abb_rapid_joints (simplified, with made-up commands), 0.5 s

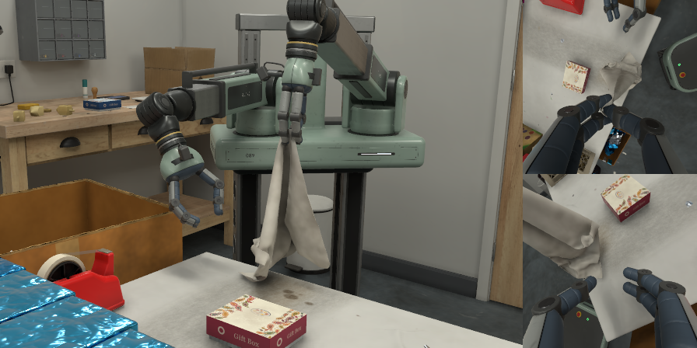R joints 33 89 95 36 -81 39, 586 -351 887, 43 41 -81, 32 -90 -29, 36, tips 0 -27 146, 12 27 147, -12 26 147. L joints -30 107 265 1 -96 3, 654 -189 1055, 16 -11 -98, -87 45 -20, 0, tips 0 0 142, 12 -4 147, -12 4 142. Torso joints 583. Camera 1799 -410 1259, -96 14 -23, 14 99 2
T_ROB_R: MoveAbsJ [32.9,89.2,94.6,35.5,-81.5,39.3], v10, fine, tool0;
T_ROB_R: g_MoveTo 36.4;
T_ROB_R: Set_thumb [0.0,-27.2,145.6];
T_ROB_R: Set_index [11.5,26.6,146.5];
T_ROB_R: Set_middle [-11.5,26.0,146.6];
T_ROB_L: MoveAbsJ [-30.4,107.2,265.0,0.7,-95.9,2.9], v10, fine, tool0;
T_ROB_L: g_MoveTo 0.0;
T_ROB_L: Set_thumb [0.0,-0.4,141.6];
T_ROB_L: Set_index [11.5,-4.2,146.6];
T_ROB_L: Set_middle [-11.5,3.5,142.5];
Set_torso [582.6];

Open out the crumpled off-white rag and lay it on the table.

T_ROB_R: MoveAbsJ [37.3,84.9,59.0,44.6,-80.1,10.5], v300, fine, tool0;
T_ROB_R: Set_thumb [0.0,-27.8,145.4];
T_ROB_R: Set_index [11.5,26.2,146.5];
T_ROB_R: Set_middle [-11.5,26.7,146.5];
T_ROB_L: MoveAbsJ [-31.1,110.0,268.0,1.0,-97.4,-7.5], v80, fine, tool0;
T_ROB_L: Set_thumb [0.0,-23.4,124.9];
T_ROB_L: Set_index [11.5,20.5,131.6];
T_ROB_L: Set_middle [-11.5,19.2,132.6];
